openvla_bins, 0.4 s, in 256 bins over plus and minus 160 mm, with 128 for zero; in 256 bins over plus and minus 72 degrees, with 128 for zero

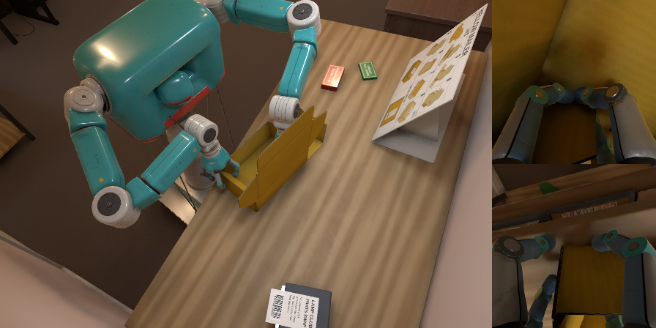R -71 39 1071, 22 60 77, 97 -18 -14, 55, tips 0 -34 123, 33 0 122, 0 34 122, -33 0 122. L 145 -23 1105, 19 60 78, -88 45 -13, 6, tips 0 9 120, 8 0 120, 0 -10 120, -8 0 120. Base. Camera 939, -12 -54 -83

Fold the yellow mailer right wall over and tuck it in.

129 128 128 128 128 128 78 128 134 127 121 128 127 128 122 127 135 128 127 119 120 109 114 125 109 20 128 131 128 133 128 130 128 124 129 123 128 130 128 128 128
